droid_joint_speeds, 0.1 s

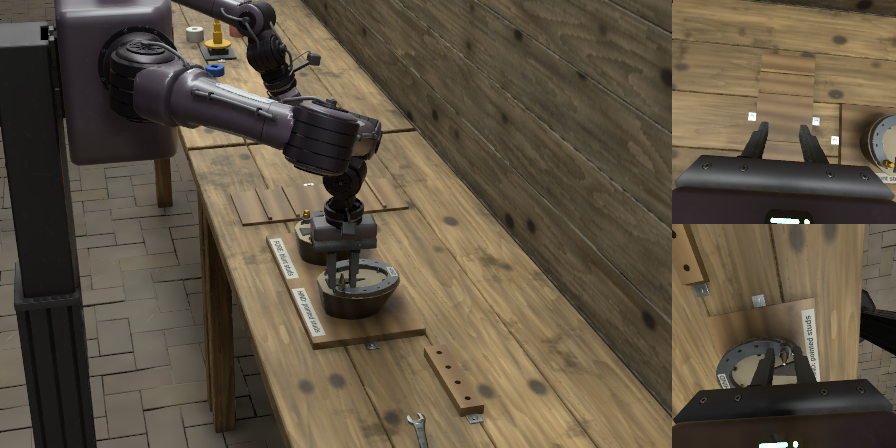R joints 84 44 -108 110 -70 -12 69, 403 -174 97, 0 0 -100, -100 8 0, 26. L joints 80 85 -97 120 -53 -22 -62, 459 348 169, 43 -1 -90, 0 -100 1, 44. Torso joints 860. Camera -25 -1727 1029, 23 86 -45, 97 -25 2

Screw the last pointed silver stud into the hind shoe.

[0.39, -0.11, -0.45, 0.05, 0.24, 0.17, -1.90, 0.76, 0.02, 0.01, 0.02, 0.01, -0.04, 0.02, 0.02, 0.60, -0.012]
